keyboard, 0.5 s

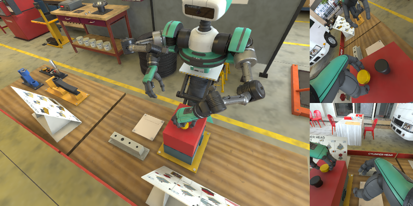R -32 528 563, 38 84 -38, -70 0 -71, 46, tips 15 16 124, 24 77 125, 6 77 125, -10 40 66, -21 39 59. L 83 595 405, 0 100 -1, 93 -1 -36, 46, tips 15 -16 124, 24 -77 125, 7 -77 125, -10 -40 66, -22 -39 60. Base. Camera 1647, -7 73 68, 100 10 0

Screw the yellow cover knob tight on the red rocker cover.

L> d4 s27 q3
